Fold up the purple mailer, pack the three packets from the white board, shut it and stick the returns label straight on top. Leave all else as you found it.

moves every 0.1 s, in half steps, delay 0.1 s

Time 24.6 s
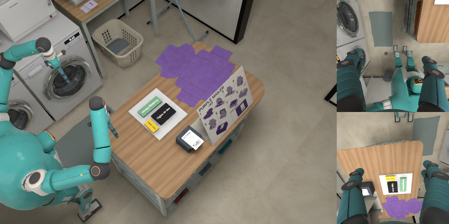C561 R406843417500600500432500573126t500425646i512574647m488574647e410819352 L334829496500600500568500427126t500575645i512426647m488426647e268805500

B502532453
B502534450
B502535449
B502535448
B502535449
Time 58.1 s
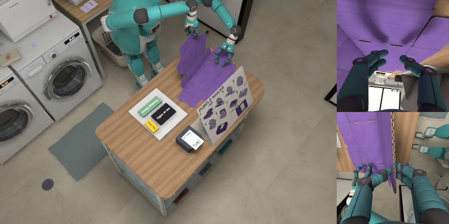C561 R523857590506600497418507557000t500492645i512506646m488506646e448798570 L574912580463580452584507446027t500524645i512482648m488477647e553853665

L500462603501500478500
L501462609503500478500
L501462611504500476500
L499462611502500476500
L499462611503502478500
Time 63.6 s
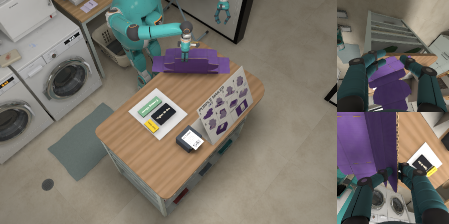C561 R513858540500599486502486401000t500492644i512507647m488507646e438812552 L580892653500589454584475453030t500524645i512477647m488477647e543827743

R585500511492432497500
R581500525493434495500
R564500530495444495500
R548500532494454497500
R538500532494460497500
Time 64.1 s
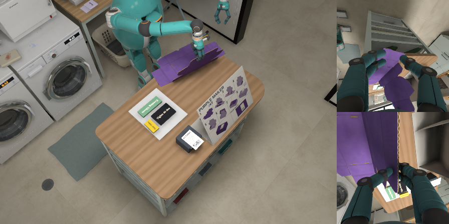C561 R533858544512598484555481419000t500492644i512507647m488507646e454816564 L580892653500589454584475453030t500524645i512477647m488477647e543827743

R533500533496464497500
R520500525498474498500
R510500516500486498500
hold
hold
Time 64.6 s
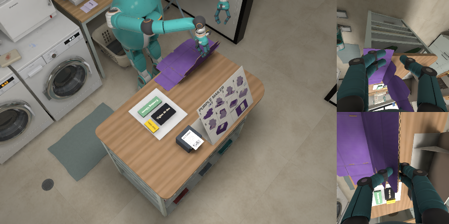C561 R539857550517598486573478435000t500492644i512507647m488507646e457817568 L580892653500589454584475453030t500524645i512477647m488477647e543827743

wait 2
R502502498 L461502476509522483500t500504500i500496500m500496500
R507502497 L424504452519546467500t500512500i500488500m500487500
R507500495498498500500 L410504444524554461500t500520500i500480500m500480500
R507500497t500518491i500481490m500486493 L410504444524554461500t500526500i500474500m500474500
R507498497 L412506444522552461500t500528500i500472500m500472500
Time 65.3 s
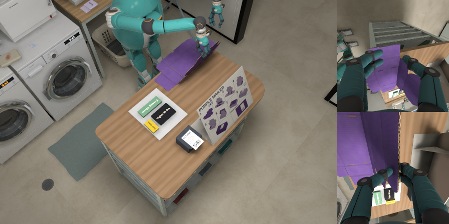C561 R540858550517598486573478435000t500492644i512507647m488507646e458818570 L567893645507593463562467429049t500534646i512468647m488468647e545827738

R507498495 L411508446522552461500t500529500i500475500m500475500e533498420
R507500495 L409506446522554461500t500524500i500475499m500475499e531498404
R507500495 L409506446522554461500e526498385
R507498495 L411506446522552461500m500490499
R509502497500498500500 L412510444522552461500t500503500
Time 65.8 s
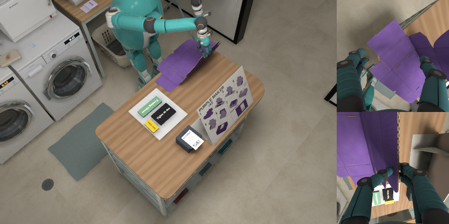C561 R542857549517597485573478435000t500492644i512507647m488507646e461818573 L543894631527593474505472404126t500572646i512429647m488429647e553827714

L415512436521552459500
L418514427517550458500e475502334
L429520412509544457500e456506339
L440524402501542456500e444516352
L447526397498540457500e435520371
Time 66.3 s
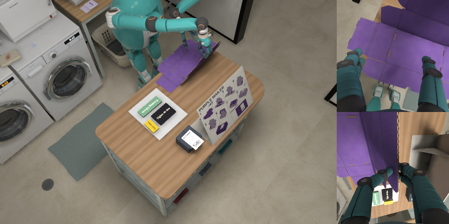C561 R543858548517598486574478436000t500492644i512507647m488507646e463819576 L521897611551581470453496412126t500576646i512426647m488426647e549828671

L454526404498536461500
L471514441496524475500
L491506482
hold
hold
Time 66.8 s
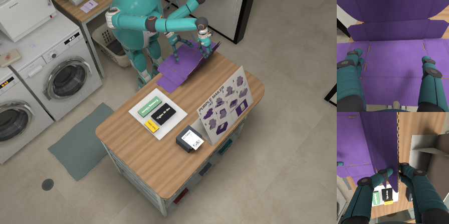C561 R542858548517597486573478436000t500492644i512507647m488507646e463819576 L511902592562564454433511426126t500576646i512426647m488426647e535832649

L500502500500500500500
hold
R498500500
R496498499
hold
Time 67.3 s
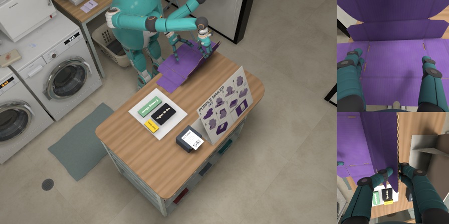C561 R542857548517597486574478436000t500492644i512507647m488507646e463819575 L511902592561564454433511426126t500576646i512426647m488426647e536832649

hold
hold
Ri500481490m500485492 L500522500
L498546498500498500500
L499556496
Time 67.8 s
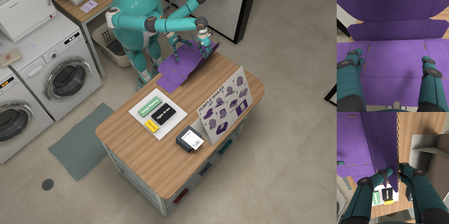C561 R542857548517597486573478436000t500492644i512507647m488507646e462819575 L511904592561564454433511426126t500576646i512426647m488426647e536833649

L498552498500498500500
L498544500
L498534500
L500528500
L500522500
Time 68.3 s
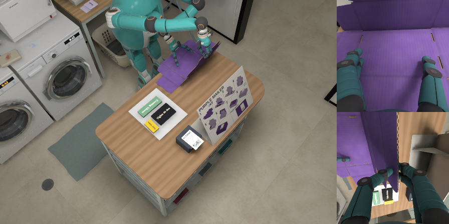C561 R542857548517597486573478436000t500492644i512507647m488507646e462819575 L511917591562564455434511425126t500576646i512426647m488426647e534843645

L500512500
Lt500499499
hold
hold
Rt500509496i500490496m500492497 L500512502
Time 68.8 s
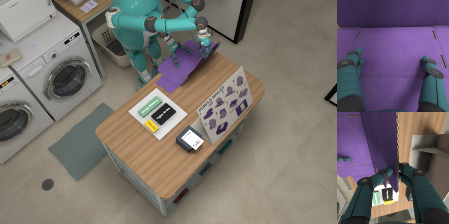C561 R542857548517597486573478436000t500492644i512507647m488507646e462819575 L511919591562563453434509425126t500576645i512426647m488426647e534845646

R500496500t500499500i500499500m500499500 L500516502
R498482500495500495500t500498500i500501500m500502500
R498466502492500489500t500498500i500503500m500503500 Lt500499501
R496456501490500486500t500498499i500504499m500504499
R492458501492504489500t500493499i500510499m500508499
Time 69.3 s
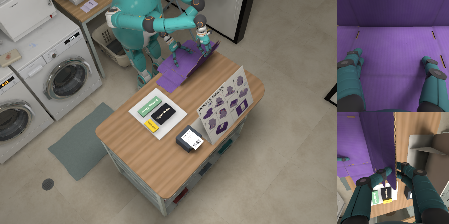C561 R542854549521596482572473437003t500489645i512509648m488509647e458816571 L511919591561563452434507425126t500576645i512426647m488426647e534846646

R474462496500518490500t500487500i500515499m500513500
R455468491512534490500t500489501i500512500 Lt500499501
R432478483526554492500e437474450 Lt500498501
R414488479535568493500i500502500m500503500e428480444
R408492478539574494500
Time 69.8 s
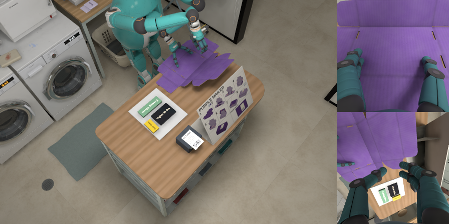C561 R532844548525595482551471419028t500477645i512523647m488522647e445808561 L511919591561563452434506425126t500575645i512426647m488426647e535846646

R408494478539576494500t500499500
R412506478537578494500
R419516477533580493500
R428530479528580490500
R438544480522582489500
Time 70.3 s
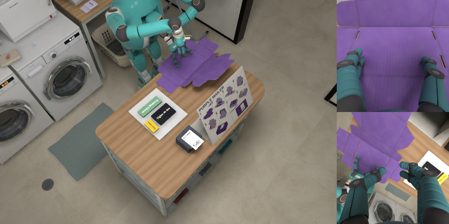C561 R507845543526597498481503402030t500476645i512523647m488523647e421808546 L511919591561563452434506425126t500575645i512426647m488426647e534846646

R445556479518582489500
R449562478516584490500e425510484
R450562480514584490500e431506491
R450562482514584488500e438512493
R452566481522582489500e446516494
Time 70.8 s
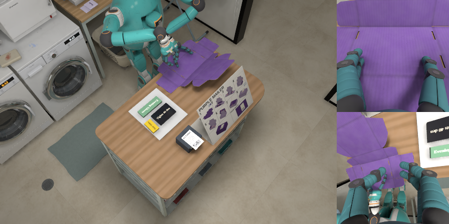C561 R492860538533594492419524446030t500476645i512523647m488523647e398812540 L511919591561563452434507425126t500575645i512426647m488426647e534846646

R457568479532578491500 Lt500498501
R466566483546568493500
R476568484560558493500
R486566486568548492500
R492562489573540489500
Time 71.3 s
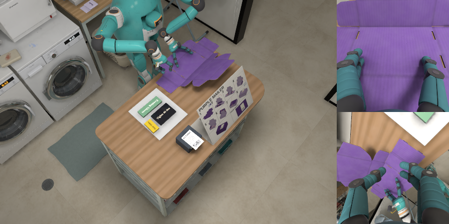C561 R481878534537593503409536520030t500476645i512523647m488523647e386819538 L511919591561563452434507425126t500575645i512426647m488426647e534846646

R494562489577536488500
R494558489571534489500
R497536493544520493500
R500510498515506496500
hold
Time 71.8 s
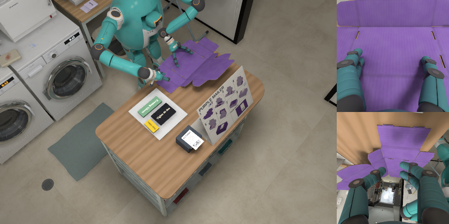C561 R479892532553574542425517564030t500476645i512523647m488523647e382833535 L511919591561563452434507425126t500575646i512426647m488426647e534846646

hold
R500502498500500500500
hold
R520512487498498490500t500505500i500495500m500495500e513508496
R556528466495492469500e532538491
R578538451491488454500t500505500i500495500m500495500
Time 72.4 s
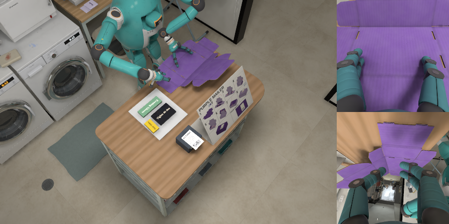C561 R481893531556572542426520564029t500477645i512522647m488522647e383834535 L511919591561563452434507425126t500575646i512426647m488426647e534846646

R585540444490488450500t500505500i500495500m500495500
R583538446491488452500t500505500i500495500m500495500
R578536451493490454500t500505500i500495500m500495500
R573534459492492458500t500505500i500495500m500495500
R575532475493494467500t500505500i500495500m500495500
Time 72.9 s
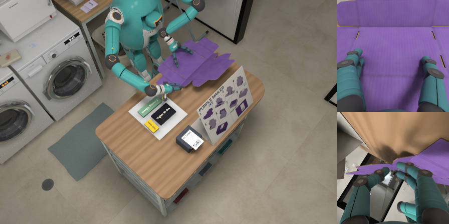C561 R503902516576547544436556552013t500485645i512515647m488515647e401857534 L511919591561563452434507425126t500575646i512426647m488426647e534846646

R578528496496498475500t500505500i500495500m500495500
R576524518t500505500i500495500m500495500
R566520528501502496500t500505500i500495500m500495500
R539512520500502498500t500505500i500495500m500495500
Rt500505498i500496498m500495498
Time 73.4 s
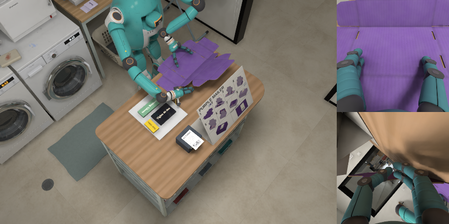C561 R522909517583534545446569548000t500492645i512508647m488508647e424870542 L511919591561563452434507425126t500575646i512426647m488426647e534846646

R500502498t500512494i500490495m500490495
Rt500518490i500485493m500485493 Lt500498500
R506502501t500516491i500487494m500487494 L500514500
R522500517500500498500t500508496i500493497m500493497 L500518500
R539498536t500501500i500499500m500499500 L500522498
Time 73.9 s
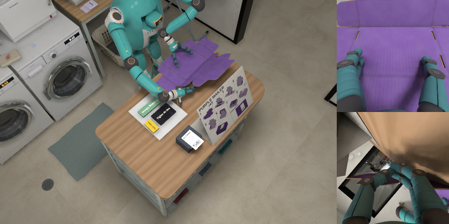C561 R524910518583533544447569549000t500498644i512502645m488502645e425870543 L511919591561563452434507425126t500575645i512426647m488426647e534846646

R537490546497494495500t500499500i500501500m500501500 L500522500t500499501
R527478549491486495500i500501500 L500522500
R511466548483478495500
R496460550476470496500
R480458552470460497500i500499500m500499500
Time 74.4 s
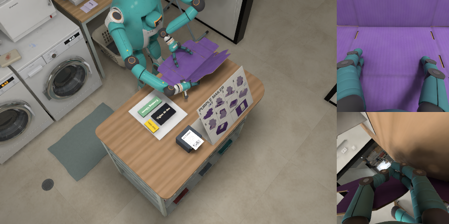C561 R532905530580534550445574538000t500496644i512504646m488504646e426868542 L511919591561563451434506425126t500574646i512426647m488425646e534846646

R466460551467456503500t500503499i500497499m500497499e491438482 Lt500501500
R455470554472458512500t500510495i500491496m500491496
R449486557481464521500t500518490i500485493m500485493 Lm500502501
R451512555486472522500t500518490m500485493 Lt500502500
R460528549489478519500
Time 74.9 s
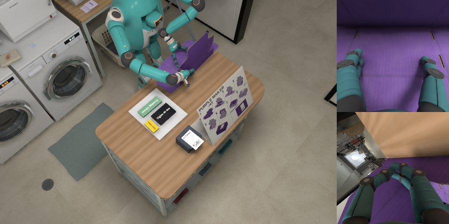C561 R522897547555554564433574495000t500498643i512503645m488503645e423854538 L511919591561563451434506425126t500574646i512426647m488425646e534846646

R470540540491480517500 Lt500502499
R477544531492480515500t500513493i500490495m500490495
R483540522492482511500t500507496i500495497m500495497
R488532512493488507500t500500499i500499500m500501500 Lt500502499
R489528508495490507500t500498500i500502501m500503501 Lt500502499
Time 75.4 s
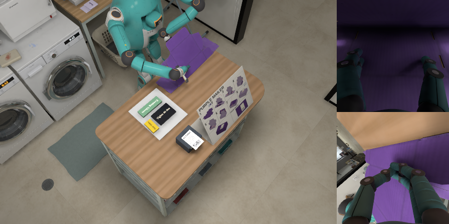C561 R513907558533566567426562475000t500498644i512502645m488501645e424853539 L511919591561563451434506425126t500574646i512426647m488426647e534846646

R489532508497490506500t500499500
R491528505497494504500 Lt500503499
Rt500501499m500507502
hold
R497520504
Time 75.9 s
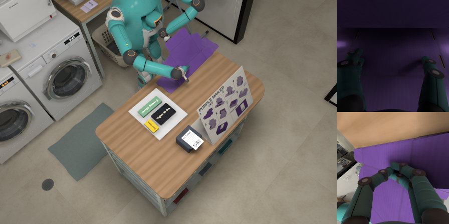C561 R512910559526570567425558469000t500492645i512503646m488497644e427853540 L511919591561562451434506425126t500575646i512426647m488426647e534846646

Rt500502499i500501500m500509503
R495522505500498500500i500501500m500510503 Lt500503498
R495524505500496500500t500502499i500501500
R495526507500496502500t500501499i500500501
R493526507500496502500m500511503
R493528507500496500500i500501501 Lt500503499
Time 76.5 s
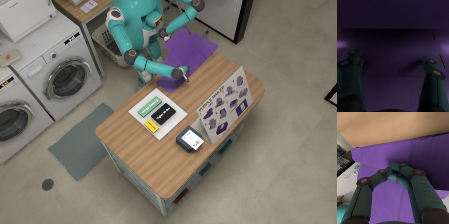C561 R512910559524570567425557467000t500491644i512502645m488496643e428853540 L511919591561562451434506425126t500575645i512426647m488426647e534847646

R493530507500496500500m500512504
R493530509498496502500t500502499
R493530509m500513505
R493528507500498500500t500501499i500503501
Rm500514505
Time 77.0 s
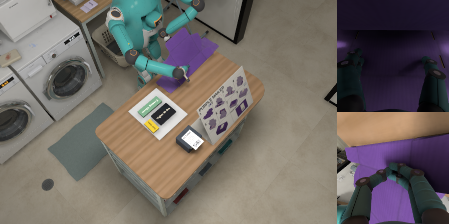C561 R511911560521572566426555463000t500490644i512499645m488495642e430853541 L511919591561562451434506425126t500575645i512426647m488426647e534847646

Lt500502500
hold
R495524505t500501500m500515505
R502512498507508495500
R512500488509516491500
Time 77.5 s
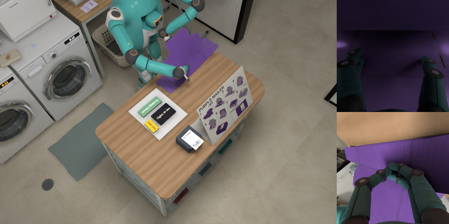C561 R511911560521572566426556463000t500490644i512500644m488495641e430853541 L511919591561562451434506425126t500574646i512426647m488426647e534847646

R517488480510520489500
R522478477510522487500
R525478471510522485500
R528482464511520483500t500508497i500495498m500498499
R532490460513520484500t500517492i500489495m500489495
